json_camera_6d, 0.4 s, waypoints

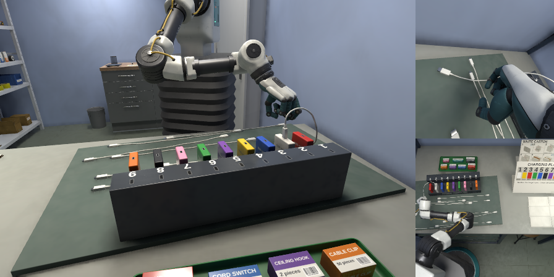R 231 -56 763, 3 92 40, 81 21 -54, 11, tips 17 29 107, 18 66 108, 7 44 74, -10 40 66, -22 39 60. Base. Camera 347, -2 -92 -39
{"arm": {"position": [0.231, -0.056, 0.763], "rotation": [0.579, -0.345, 0.739, 0.815, 0.208, -0.541], "gripper": 0.011, "thumb": [0.017, 0.029, 0.107], "index": [0.018, 0.066, 0.108], "middle": [0.007, 0.044, 0.074], "ring": [-0.010, 0.040, 0.066], "little": [-0.022, 0.039, 0.060]}, "base": [0.000, 0.000, 0.000]}

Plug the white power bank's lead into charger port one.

{"arm": {"position": [0.232, -0.056, 0.764], "rotation": [0.579, -0.345, 0.739, 0.815, 0.206, -0.542], "gripper": 0.011, "thumb": [0.017, 0.028, 0.107], "index": [0.018, 0.066, 0.108], "middle": [0.007, 0.044, 0.074], "ring": [-0.010, 0.040, 0.066], "little": [-0.021, 0.039, 0.061]}, "base": [0.008, 0.005, 0.161]}
